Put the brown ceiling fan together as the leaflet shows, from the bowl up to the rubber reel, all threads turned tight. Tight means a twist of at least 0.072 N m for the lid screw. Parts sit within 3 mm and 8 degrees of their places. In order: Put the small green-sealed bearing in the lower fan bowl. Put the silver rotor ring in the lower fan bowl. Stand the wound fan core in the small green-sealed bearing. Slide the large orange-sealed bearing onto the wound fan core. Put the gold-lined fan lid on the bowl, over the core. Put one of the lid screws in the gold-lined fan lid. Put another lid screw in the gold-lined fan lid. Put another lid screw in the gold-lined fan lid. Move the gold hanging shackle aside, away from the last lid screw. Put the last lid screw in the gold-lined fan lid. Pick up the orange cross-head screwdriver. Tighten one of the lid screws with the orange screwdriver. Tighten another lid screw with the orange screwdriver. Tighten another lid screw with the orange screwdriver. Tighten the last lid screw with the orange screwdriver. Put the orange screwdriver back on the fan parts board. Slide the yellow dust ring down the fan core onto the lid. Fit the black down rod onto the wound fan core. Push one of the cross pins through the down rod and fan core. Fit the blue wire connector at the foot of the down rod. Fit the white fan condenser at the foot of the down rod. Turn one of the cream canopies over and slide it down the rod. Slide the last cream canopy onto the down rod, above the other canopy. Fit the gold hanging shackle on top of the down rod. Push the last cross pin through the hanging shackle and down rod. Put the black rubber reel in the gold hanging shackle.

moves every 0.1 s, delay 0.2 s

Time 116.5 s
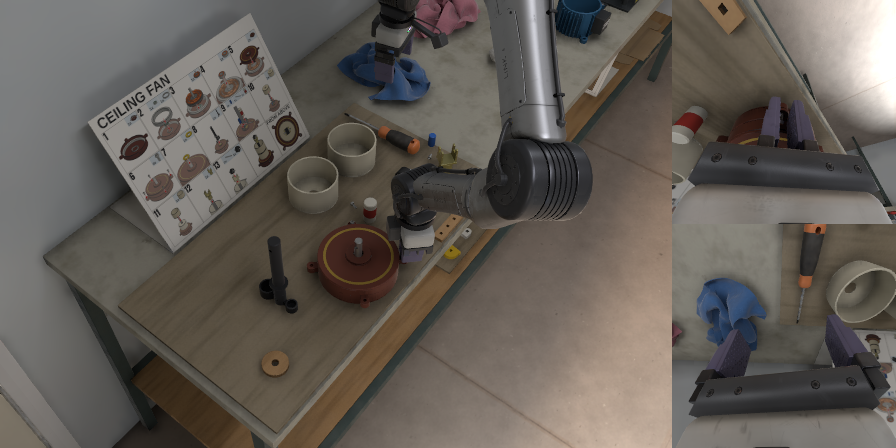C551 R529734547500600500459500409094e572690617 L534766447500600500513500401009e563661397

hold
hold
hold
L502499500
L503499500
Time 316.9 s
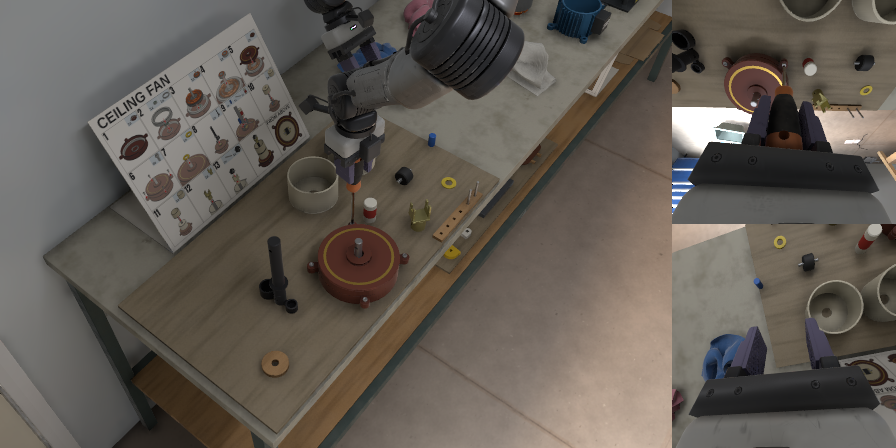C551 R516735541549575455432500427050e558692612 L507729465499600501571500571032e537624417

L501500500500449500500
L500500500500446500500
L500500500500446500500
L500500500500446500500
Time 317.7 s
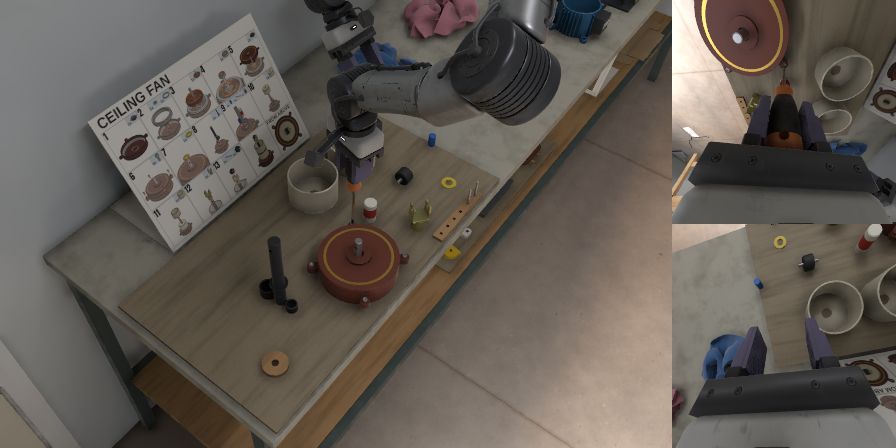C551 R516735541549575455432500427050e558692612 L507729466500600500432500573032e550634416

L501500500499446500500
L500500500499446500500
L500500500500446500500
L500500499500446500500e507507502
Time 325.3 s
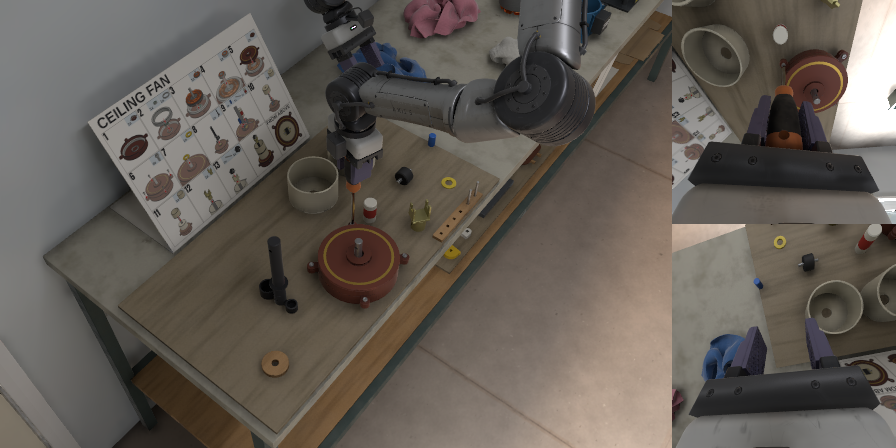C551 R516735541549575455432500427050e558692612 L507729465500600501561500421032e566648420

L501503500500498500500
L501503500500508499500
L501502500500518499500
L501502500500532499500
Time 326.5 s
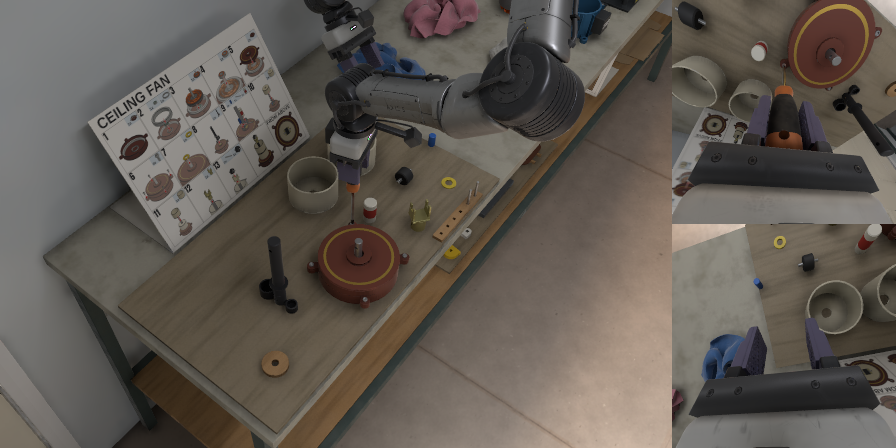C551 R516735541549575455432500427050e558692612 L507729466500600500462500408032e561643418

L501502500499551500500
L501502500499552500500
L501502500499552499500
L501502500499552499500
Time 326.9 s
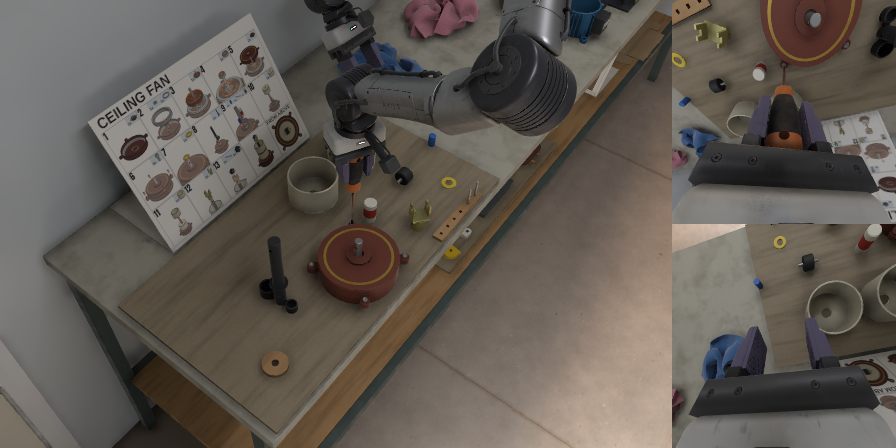C551 R516735541549575455432500427050e558692612 L507729466500600500405500469032e557640417

L501502499500552500500e488490498
L501502499500551500500
L500502500499551499500
L501502500499552500500
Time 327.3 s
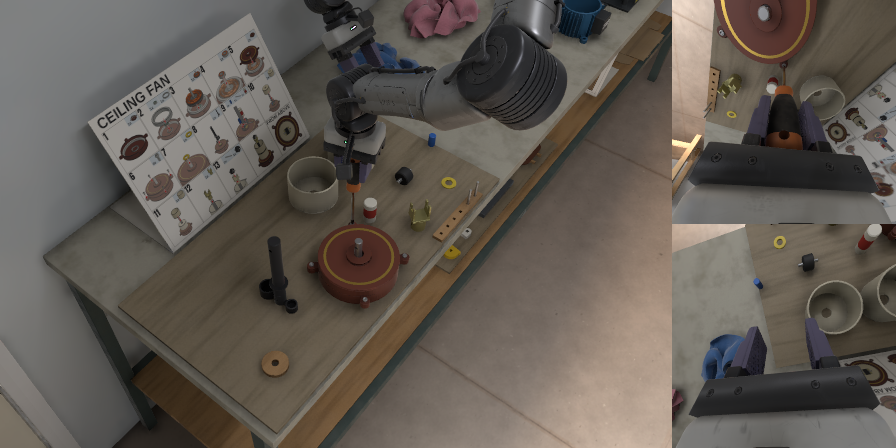C551 R516735541549575455432500427050e558692612 L507730466500600500407500536032e553636416

L501502499500552500500
L501502499500552500500
L500502500499551500500e484489501
L501502500499551500500
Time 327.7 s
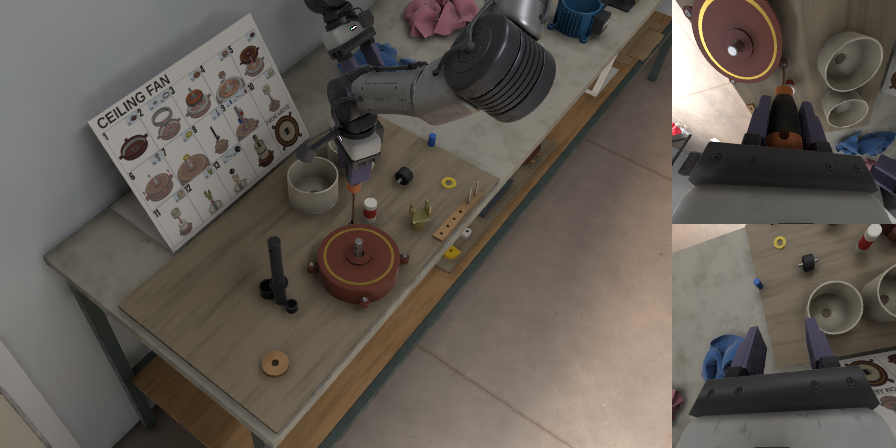C551 R516735541549574455432500427050e558692613 L507730465499600501467499595032e548632416

L501502500500552500500
L501502500500550500500
L500502500499547500500
L500502500499537499500
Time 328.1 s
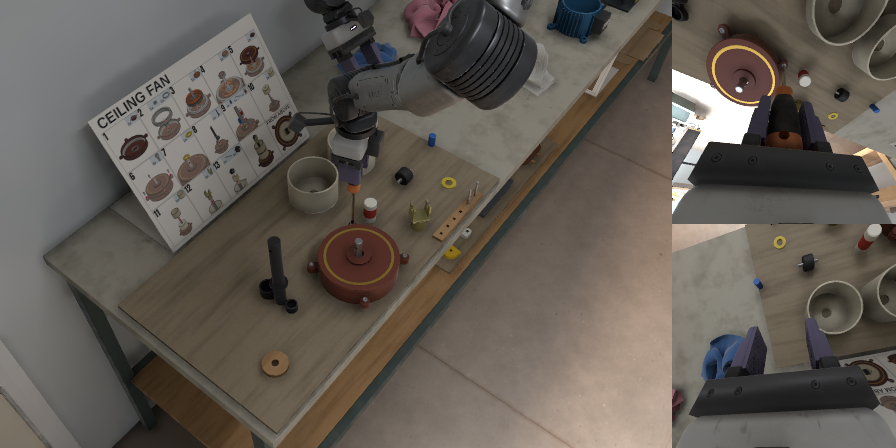C551 R516735541549575455432500427050e558692612 L507730466499600501533500594032e542627416

L500502499500526499500
L501502499500514500500
hold
hold
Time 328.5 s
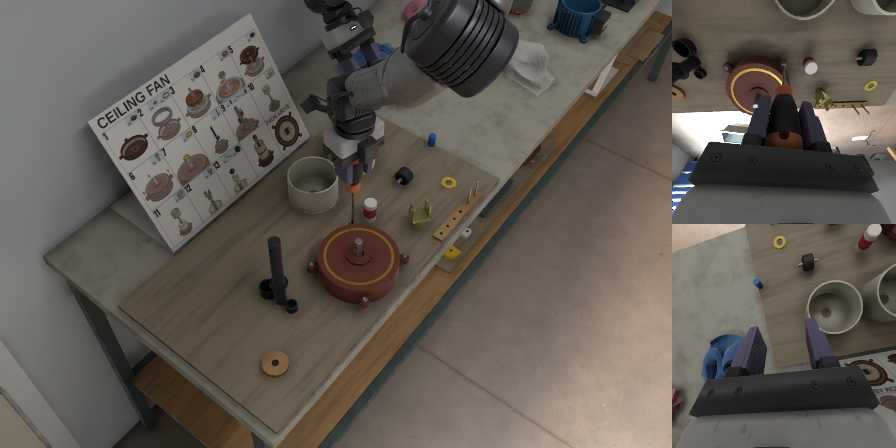C551 R516735541549575455432500427050e558692612 L507730466500600501578499563032e536623417

hold
L501500500499498500500
L501499500499494500500
L500498499500488499500
L500499499500481499500
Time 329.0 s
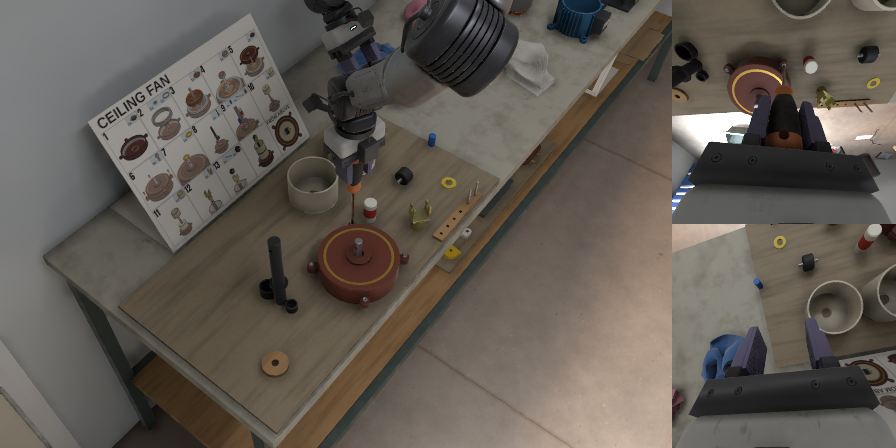C551 R516735541549575455432500427050e558692612 L507730466500600501580500560032e536623417

L501500500499470500500
L501500500499459500500
L500500500500453500500
L500500499500451500500
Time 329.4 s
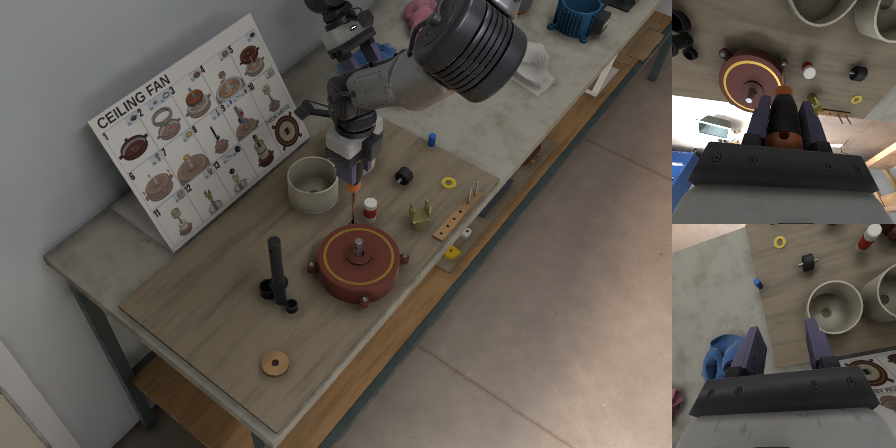C551 R516735541549575455432500427050e558692612 L507729466500600501563500578032e539625417

L500500500500451500500
L500500500499451500500
L500500500499451500500e509508500
L500500500500451500500
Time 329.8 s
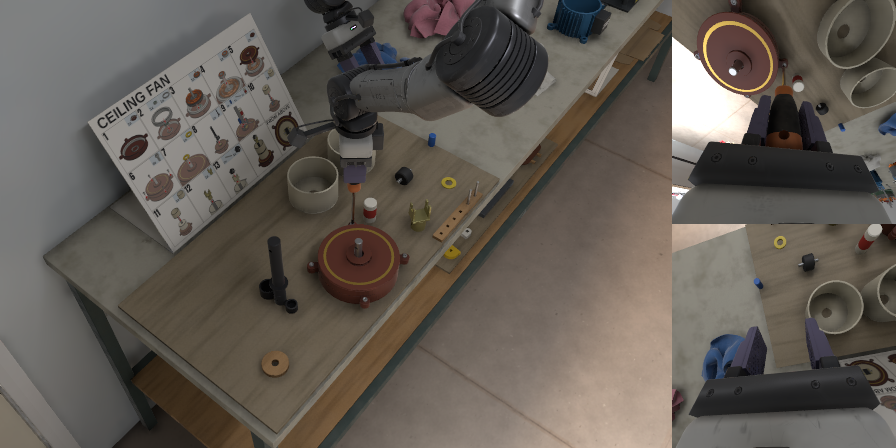C551 R516735541549575455432500427050e558692612 L507729466500600500487500599032e546630416

L500500499500451500500
L500500500499451500500
L500500500499451500500
L501500500500451500500
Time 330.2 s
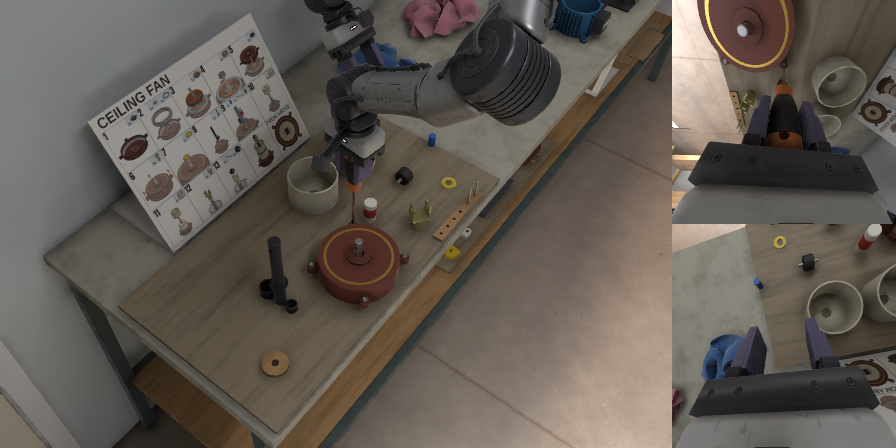C551 R516735541549575455432500427050e558692612 L507729466500600500429500570032e551634416

L501500499500451500500e508506501
L500500500499451500500
L500500500499452499500
L500501500500455500500
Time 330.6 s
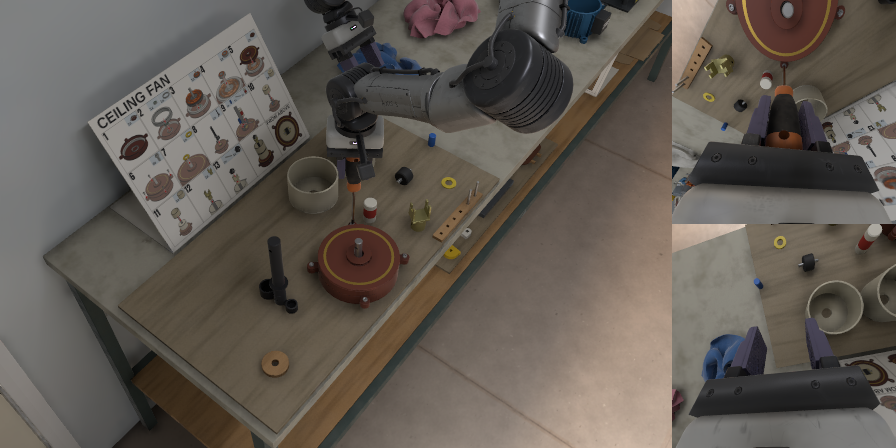C551 R516735541549574455432500427050e558692612 L507729466500600500400500493032e555638417

L500501499500465500500
L500501500500477500500
L500502500499488500500
L501503500499498500500
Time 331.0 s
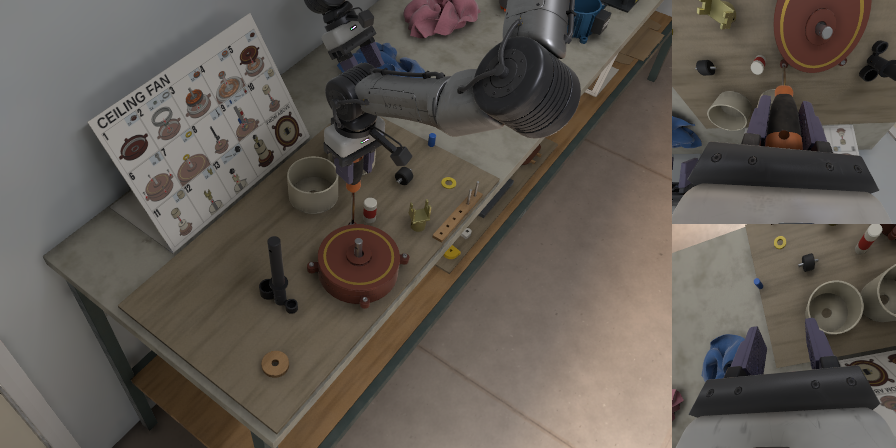C551 R516735541549575455432500427050e558692612 L507729466500600500422500438032e558641417

L501503499499508499500
L500502499500517499500
L501502500499530499500e492494498
L501502500499540500500
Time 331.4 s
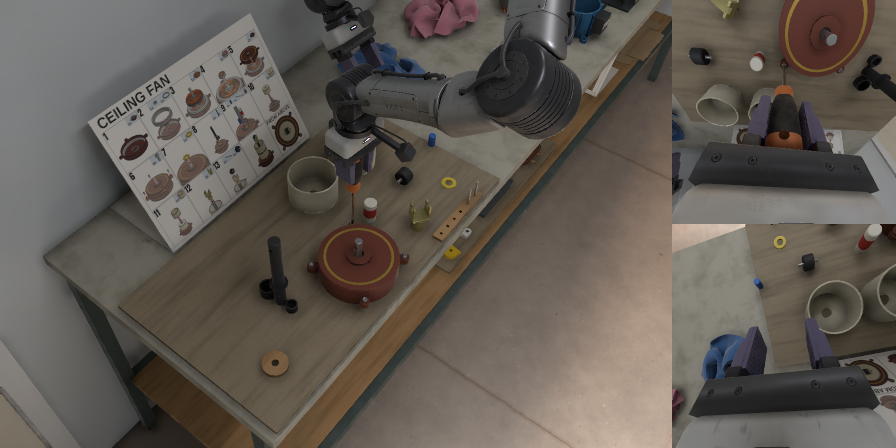C551 R516735541549575455432500427050e558692612 L507730466500600500429500430032e559642418

L501502500499545500500
L501502500499545500500
L501502500499536500500
L501502499500525499500
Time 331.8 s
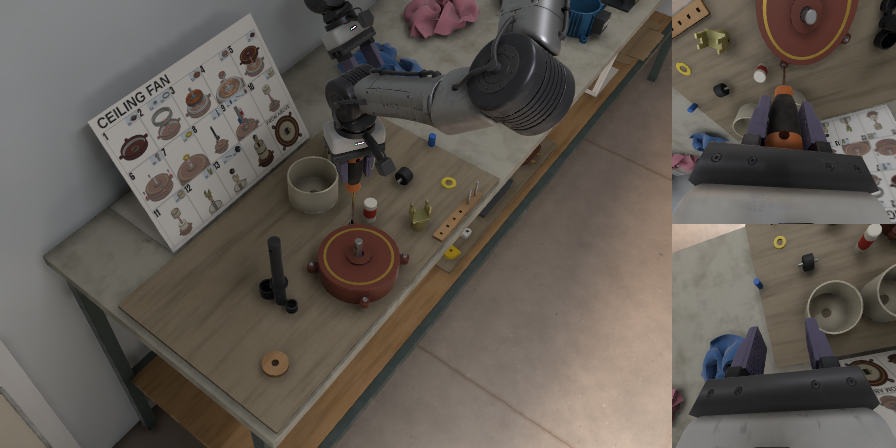C551 R516735541549575455432500427050e558692612 L507730466500600500403500476032e556639417

L501502499500514499500
L501502500
L501502500499504500500
hold
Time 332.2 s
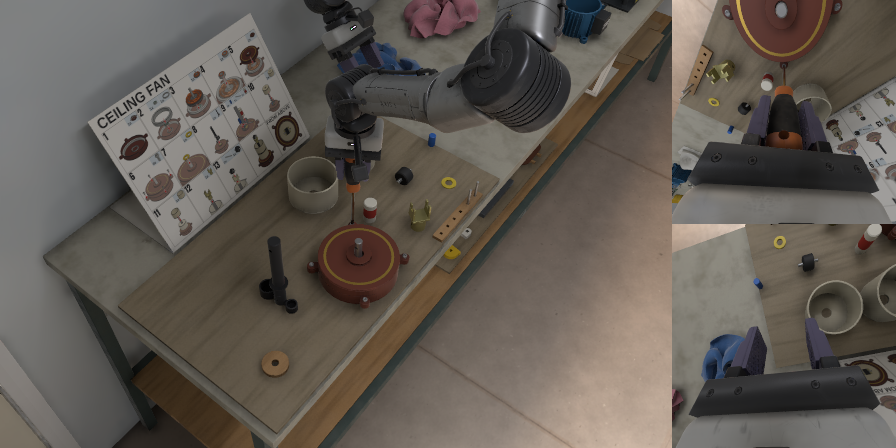C551 R516735541549575455432500427050e558692612 L507730465500600500401500512033e554637417

hold
L501501500499499500500
L501500500499495500500
L500498500
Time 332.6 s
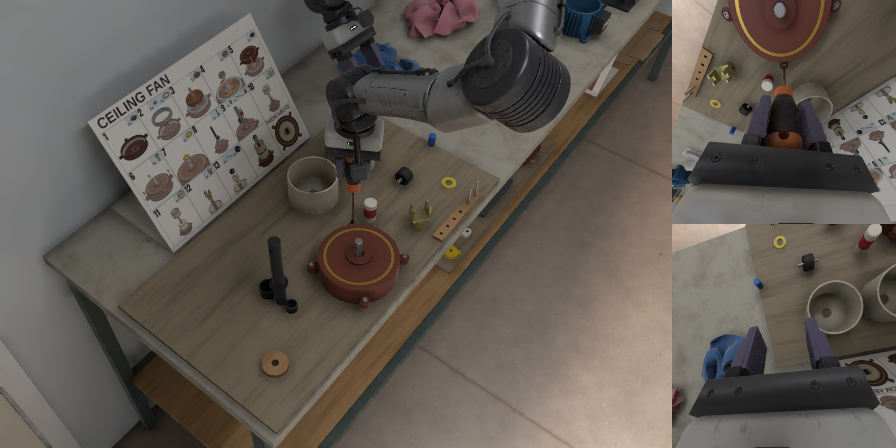C551 R516735541549575455432500427050e558692612 L507730465500600500401500513032e554637417

L500496500500499499500
hold
hold
hold
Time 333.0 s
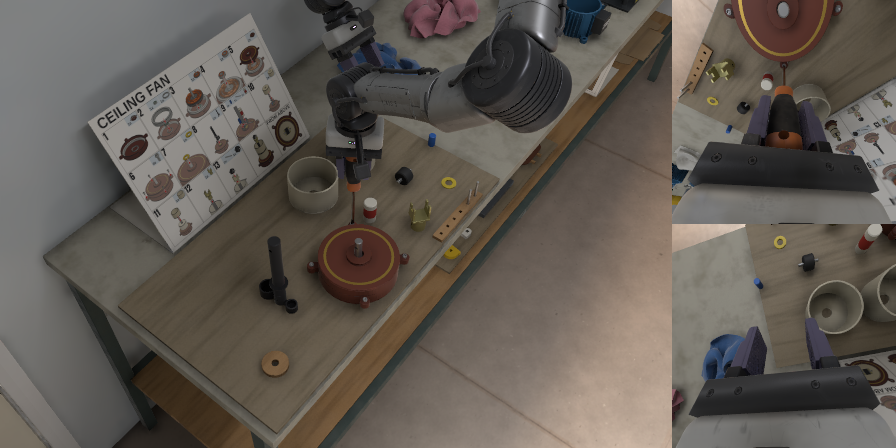C551 R516735541549575455432500427050e558692612 L507729466500600499400500509032e554637416

L501494503501498501500
L504488509503495503500
L511486524506490506500
L517486539510484509500
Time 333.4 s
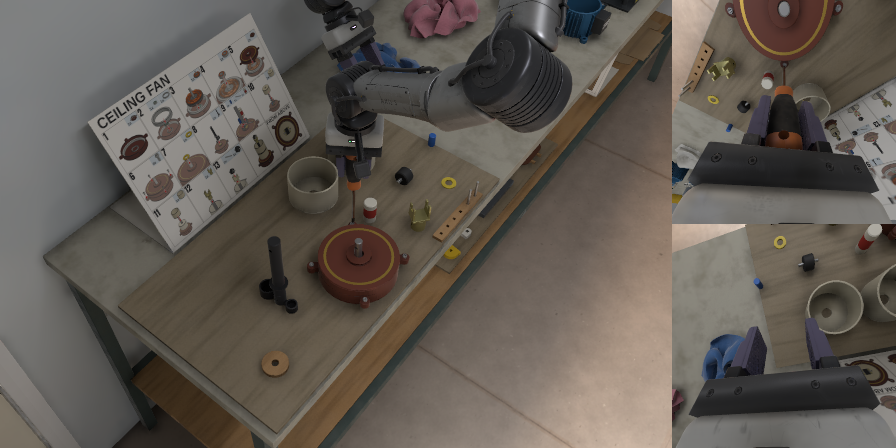C551 R516735541549575455432500427050e558692612 L507728466500600500400500507032e555637416

L520488548514480510500
L521491550516480510500e520513503
L522494551517480509500
L522497552519480508500
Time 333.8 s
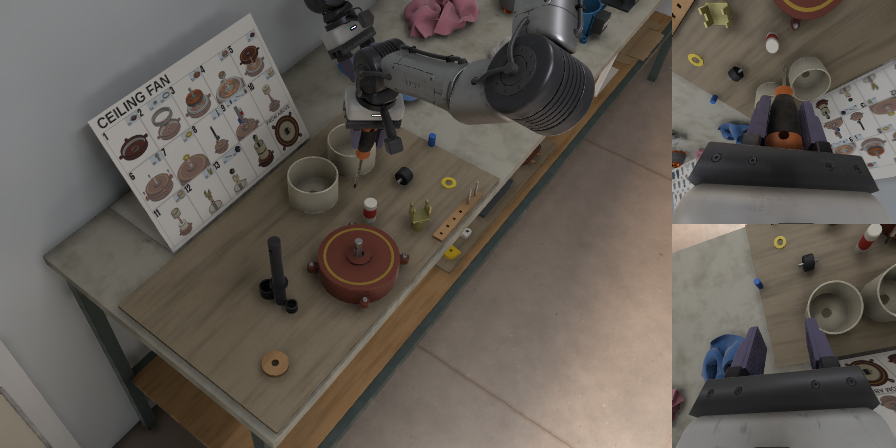C551 R516735541549574455432500427050e558692612 L514722481486598513402488484033e562639416

L522502552520480508500
L522507550520481507500
L521513548521482506500
L518519545521483505500
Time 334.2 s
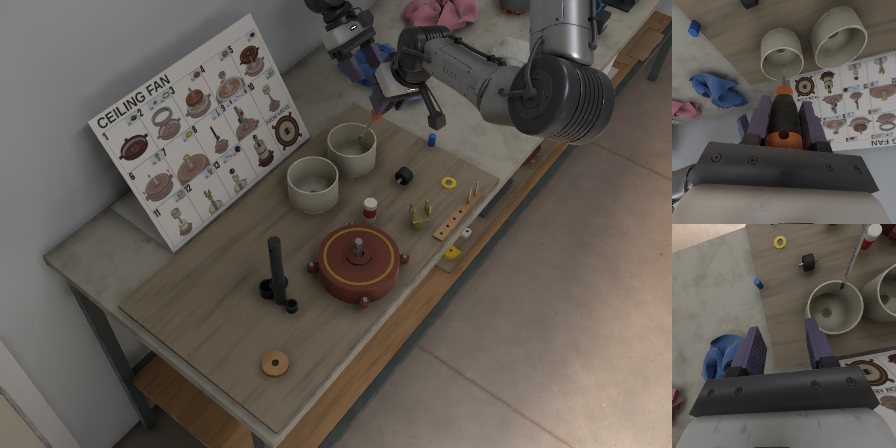C551 R516735541549574455432500427050e558692612 L523720504467589532414485452033e573650421

L512522538516487503500
L504522530511492502500
L494521521506496501500
L489520515
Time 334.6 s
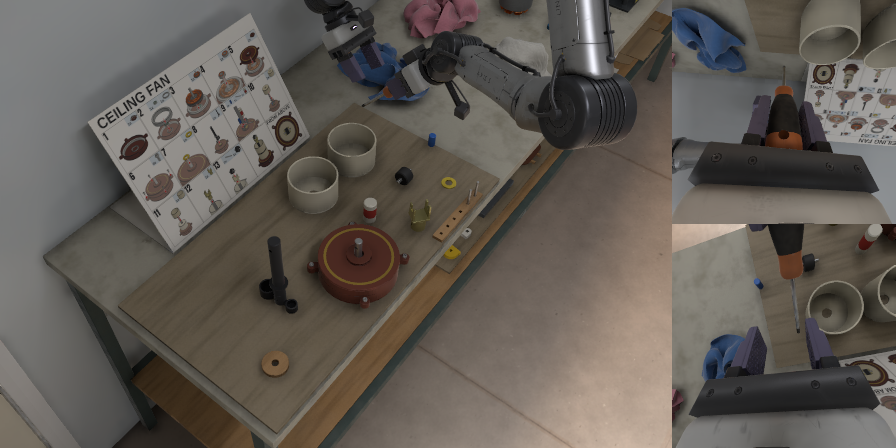C551 R516735541549574455432500427050e557692612 L531728523452575545429497429032e587664434

L488516510
L491512508e489509508
L495509505
L496506503
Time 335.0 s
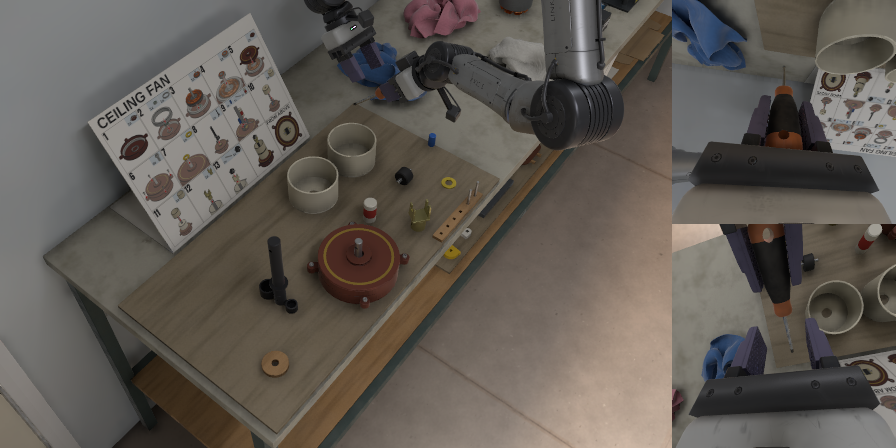C551 R516735541549575455432500427050e558692612 L527736531449572548432500427032e586672442

L498503502
hold
hold
hold
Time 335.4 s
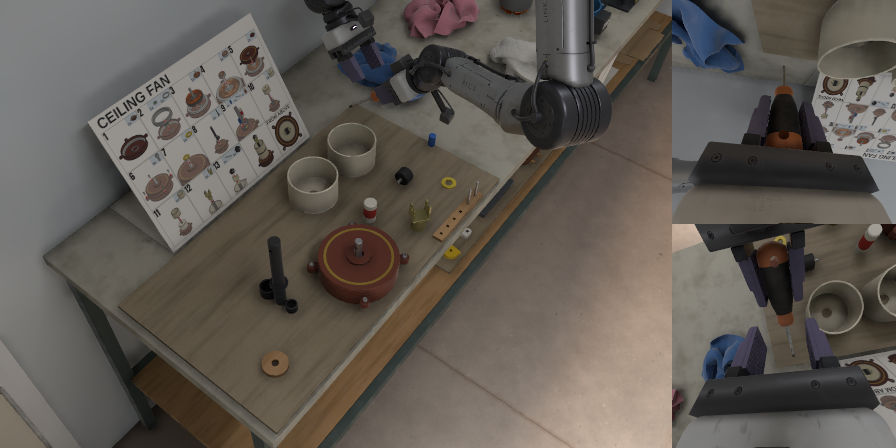C551 R516735541549575455432500427050e558692613 L525739533449572547432500427032e584674444

hold
R503506497500500500495
R507512493
R511517490500501499500
R512519489
R511517489
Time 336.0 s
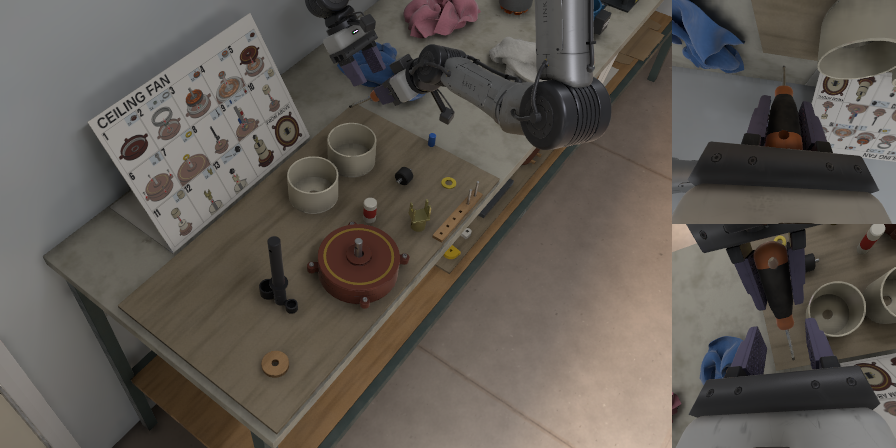C551 R518737540549574455432500427050e558692612 L525739533449572547432500427032e584674444

R509514491
R506509494
R503504498
hold
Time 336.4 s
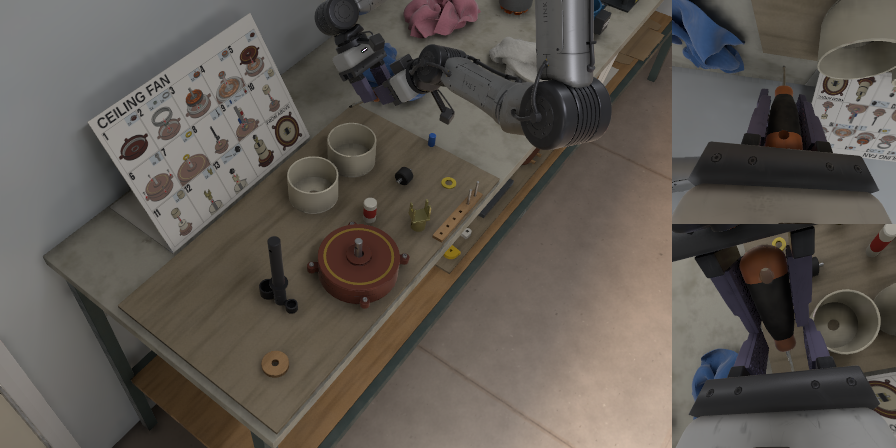C551 R522745535549574454432500427045e559691609 L525739533449572547432500427032e584674444

R500501500
R500500500500500500460
R500500500500500500460
R500500500500500500460
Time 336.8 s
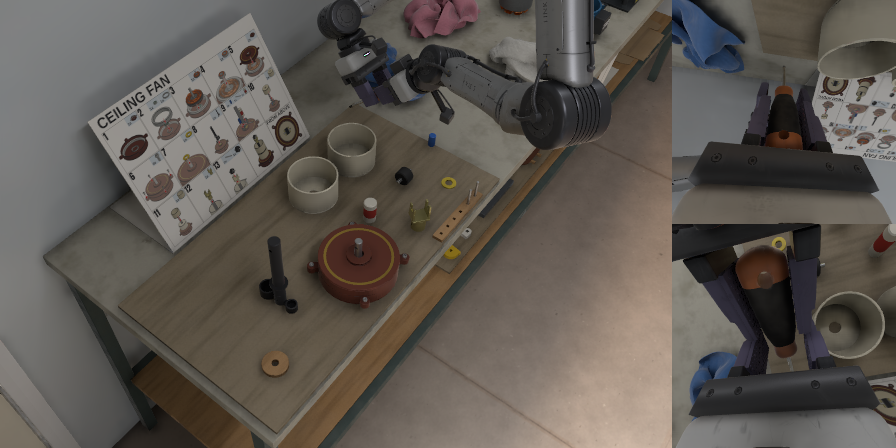C551 R523746535549574454431500427045e560691608 L525739533449572547432500427032e584674444

hold
R500500500500500500460
hold
hold
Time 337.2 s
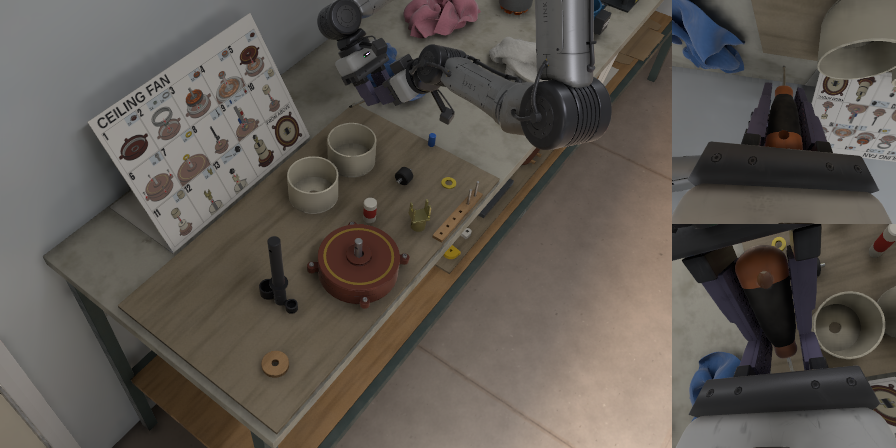C551 R523746534549574454431500427031e560691608 L525739533449572547432500427032e584674444

hold
hold
hold
L500500500500500500513
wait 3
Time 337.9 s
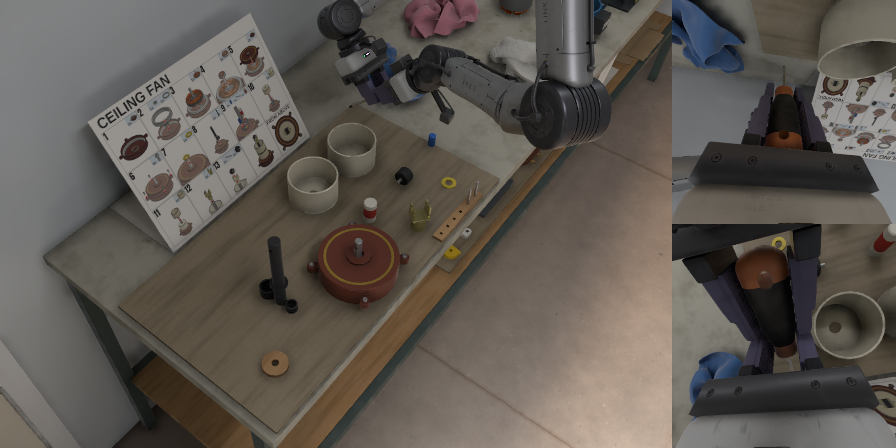C551 R523746534549574454431500427029e560691608 L525739533449572547432500427032e584674444

hold
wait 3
L506491494
L513481487
L520475481
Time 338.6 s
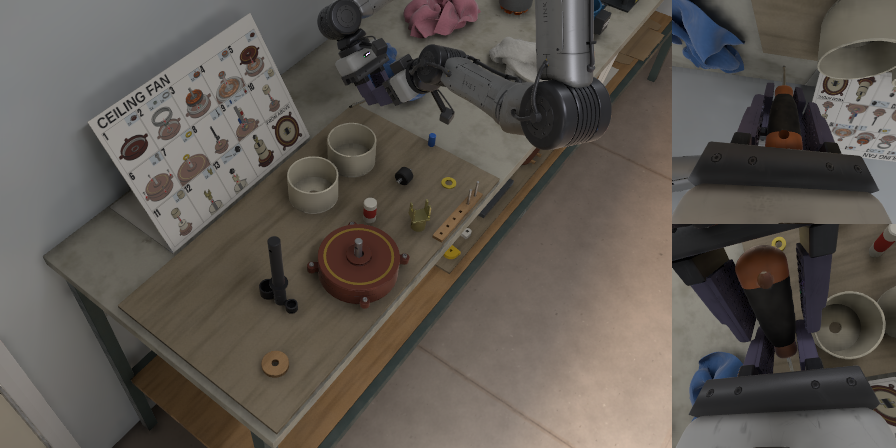C551 R523746535549574454431500427029e560691608 L525739533449572547432500427045e584674444

L522473478
R500501500501500501500 L525478474
R500504500502499503500 L526485470
R503514500508498510500 L524490470
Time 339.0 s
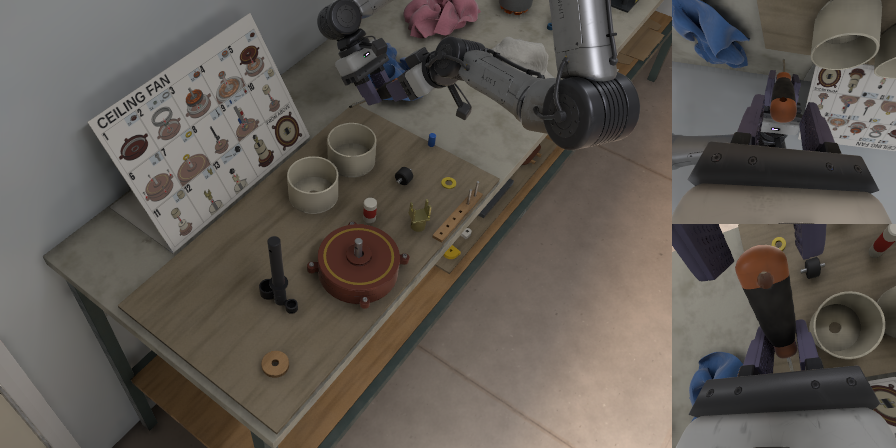C551 R523746535549574454431500427029e560691608 L533729525449572547432500427045e591665436

R505524501515498518500 L521492474
R507530501519498523500 L518494478
R506532501521497524500 L514495483
R505531501521497524500 L509497489
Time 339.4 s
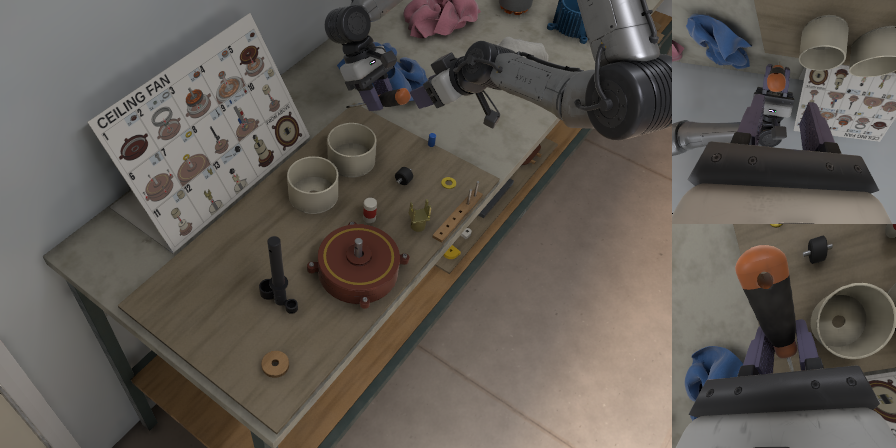C551 R524752535538586465433499426029e561691608 L543724513449572547432500427045e600651427

R504528500518497522500 L505499494
R504523501512498514500
R501518501506499506500
R499514501
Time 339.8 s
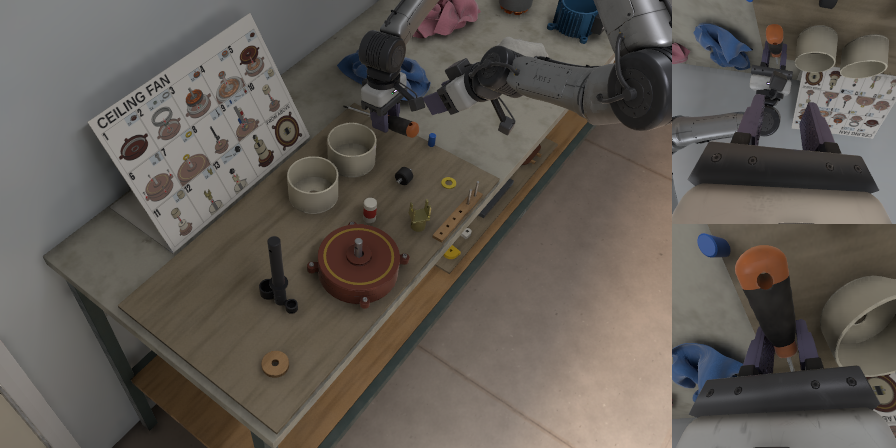C551 R527766535505600495437499422029e563690603 L548722507449572547432500427045e603645424

R500510500
R501508500
R500506500
R500504500e495501501
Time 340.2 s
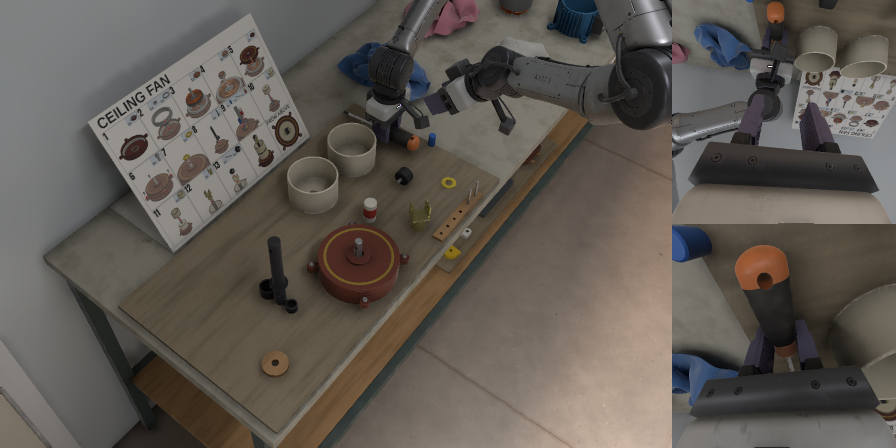C551 R527773535500600500438500422029e562690600 L548722507449572547432500427045e604645424

hold
hold
hold
hold
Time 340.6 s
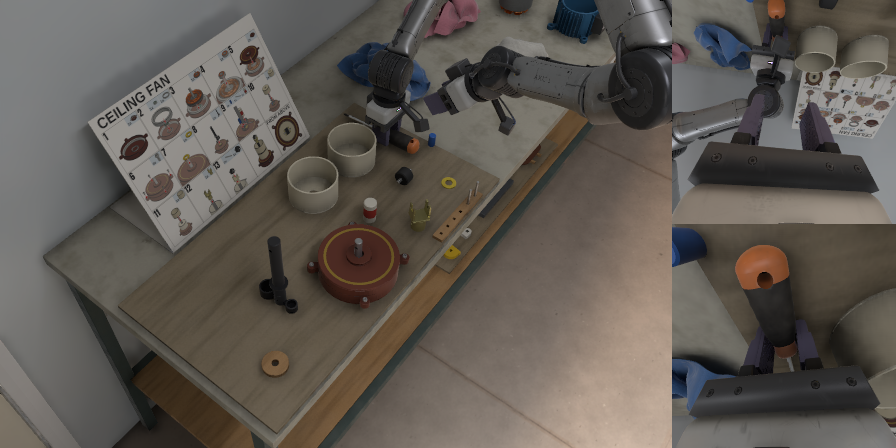C551 R527775535500600500438500422029e560690600 L548722507449572547432500427045e604645424

R500501500
hold
hold
R500501500500500500516
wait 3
R500500500
hold
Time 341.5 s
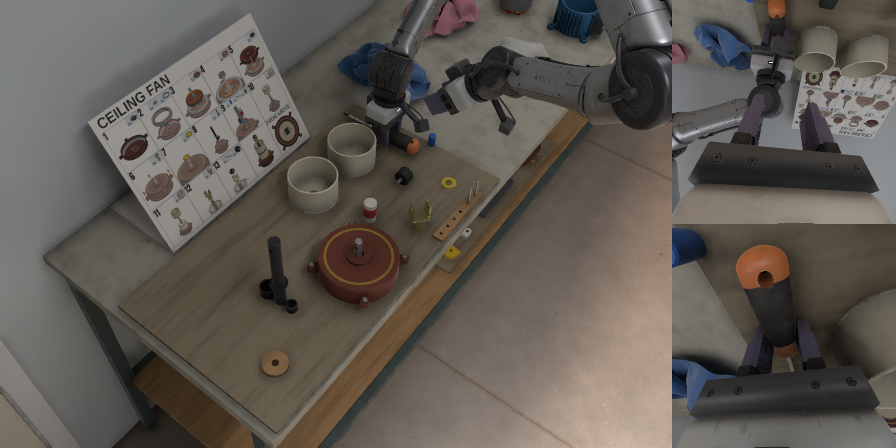C551 R527775535500600500438500422037e560690600 L548722507449572547432500427045e604645424

hold
hold
R500491500 L503516498495499494500e489508501
R501480501 L507534496489498487500
R502471505500499500500 L509547495485498482500
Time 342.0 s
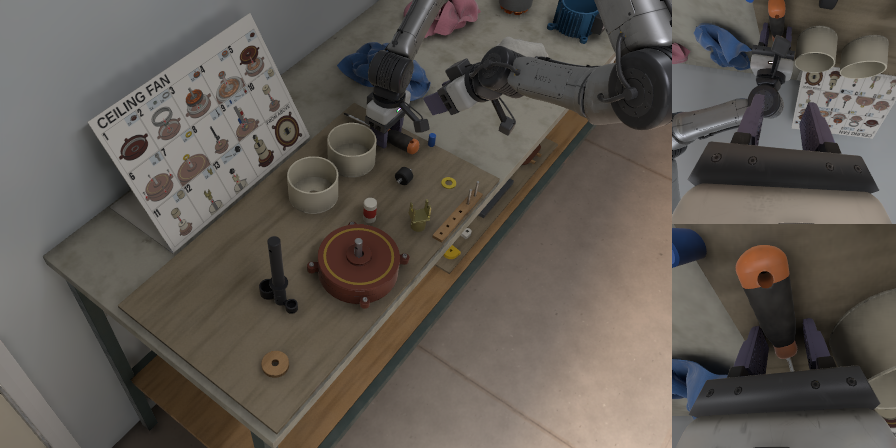C551 R527775535500600500438500422045e560690600 L548722507449572547432500427045e604645424

R506466511500498500500 L512554494482498478500
R511462520500496500500 L513556494481497477500
R515459527501494500500e522494534 L513554494481497478500
R518458530501493500500e520492537 L512549495483497480500
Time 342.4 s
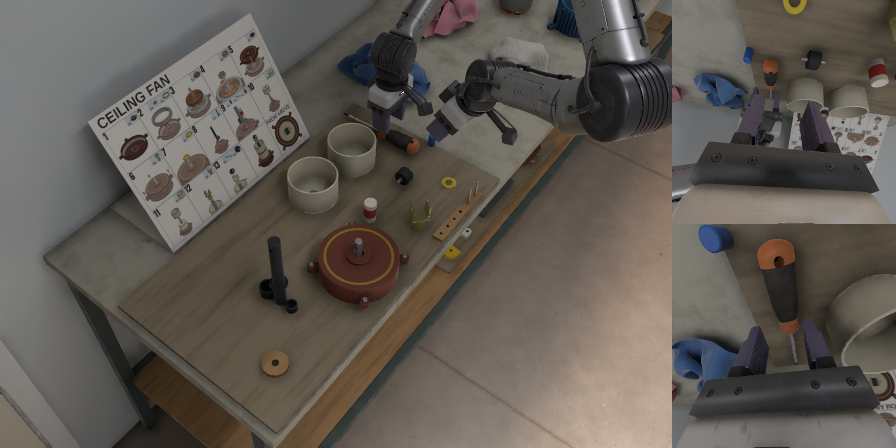C551 R529763537500600500439500421045e566689605 L552742505469591529434501425045e595656429

R518458531500493500500e520490536 L509542495485498484500
R518458531500494500500e519488535 L505530496491499490500
R518459531501494500500e517488534 L502518499496499496500
R516460528501494500500e514487531 L500510499
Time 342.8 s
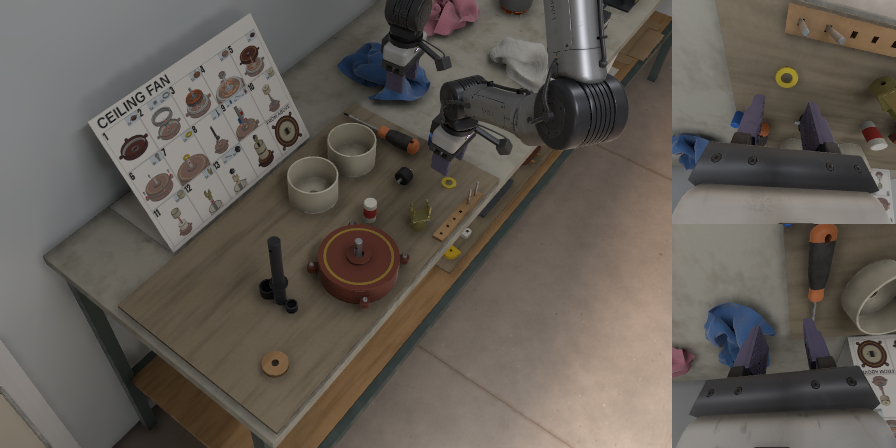C551 R535744550500600500447500415045e576685620 L557763502496600503438500422045e586670440

R515463527500494500500 L500506500500500500500
R513470522500495500500
R510477517501496500500
R506484511
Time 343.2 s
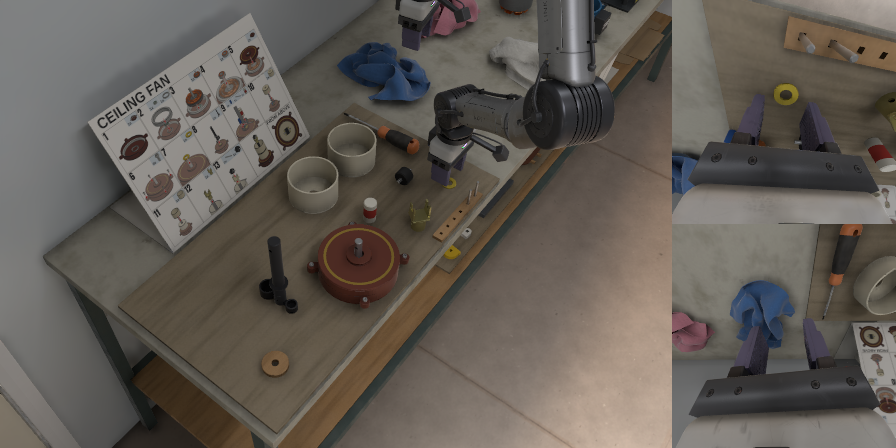C551 R542728561500600500454500411045e582679634 L557769502500600500439500421045e584673443

R504490507500499500500
R502495504
hold
hold
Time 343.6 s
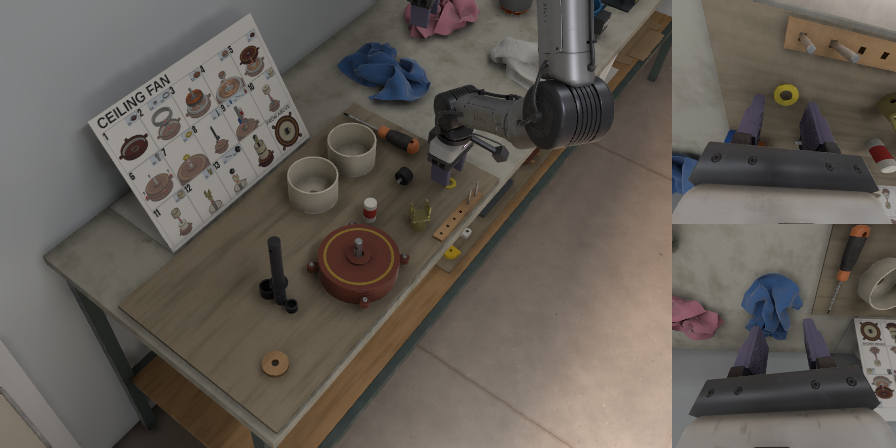C551 R546719568500600500458500409045e585676640 L557769502500600500438500421045e584673443

hold
hold
L500506499500500500494
L500512498
L500513499
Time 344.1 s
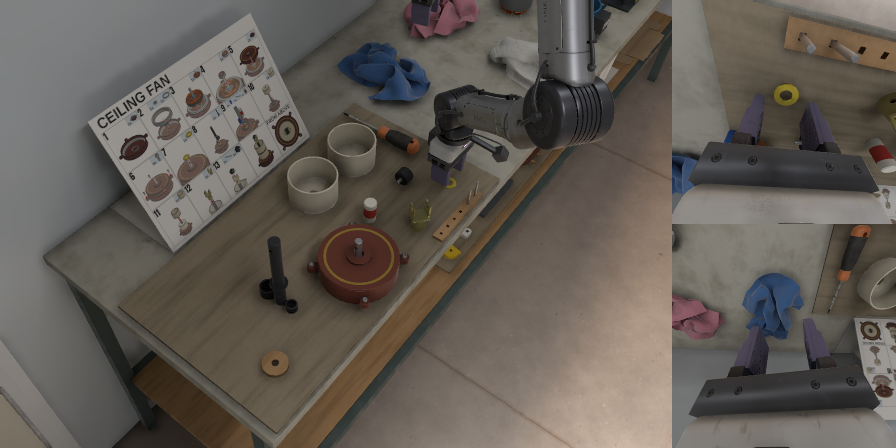C551 R546718568500600500458500409045e585676640 L557769502500600500438500421045e584673443

L500510500
L500506500
hold
hold
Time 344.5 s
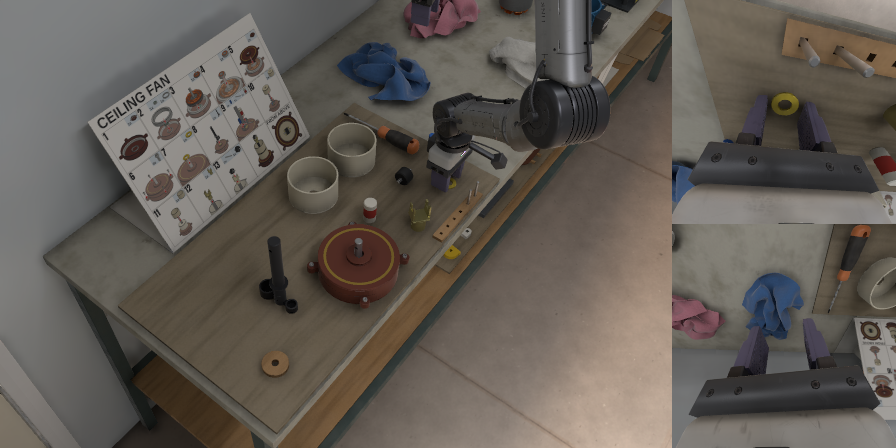C551 R546718568500600500458500409045e585676640 L557774502500600500438500421039e584675445

L500500500500500500460
hold
hold
hold
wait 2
